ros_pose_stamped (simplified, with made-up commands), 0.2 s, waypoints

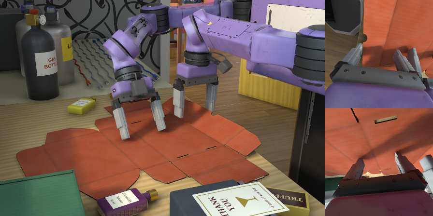R 532 -71 750, 0 51 -86, -100 -1 0, 89. L 377 -77 772, 3 0 -100, 100 1 3, 90. Base. Camera 910 651 1119, -48 -80 -36, -86 51 0
right_pose: {position: {x: 0.5322, y: -0.0709, z: 0.7502}, orientation: {x: -0.686, y: 0.677, z: 0.188, w: 0.188}}
right_gripper: {position: 0.0889}
left_pose: {position: {x: 0.3765, y: -0.0768, z: 0.7723}, orientation: {x: 0.703, y: 0.711, z: 0.009, w: 0.009}}
left_gripper: {position: 0.0897}
base: {forward: 0.0000, left: 0.0000, turn_left: 0.000}

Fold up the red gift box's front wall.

right_pose: {position: {x: 0.5295, y: -0.0702, z: 0.7346}, orientation: {x: -0.684, y: 0.682, z: 0.186, w: 0.180}}
right_gripper: {position: 0.0900}
left_pose: {position: {x: 0.3644, y: -0.0235, z: 0.7450}, orientation: {x: 0.704, y: 0.710, z: 0.016, w: 0.013}}
left_gripper: {position: 0.0880}
base: {forward: -0.0001, left: 0.0000, turn_left: 0.001}
